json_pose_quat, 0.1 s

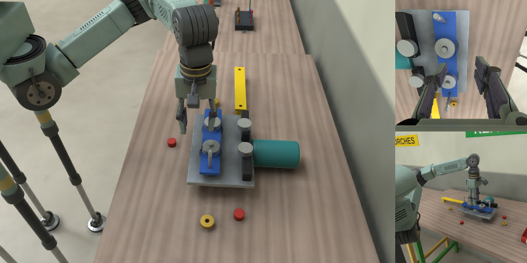R 661 -99 148, 1 0 -100, -100 0 -1, 52. Base. Camera 708 -646 670, -6 70 -71, 100 7 -1
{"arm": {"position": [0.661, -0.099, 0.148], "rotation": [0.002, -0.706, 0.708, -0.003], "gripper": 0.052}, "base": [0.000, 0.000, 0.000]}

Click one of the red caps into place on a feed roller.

{"arm": {"position": [0.626, -0.070, 0.128], "rotation": [-0.001, -0.706, 0.708, 0.001], "gripper": 0.037}}
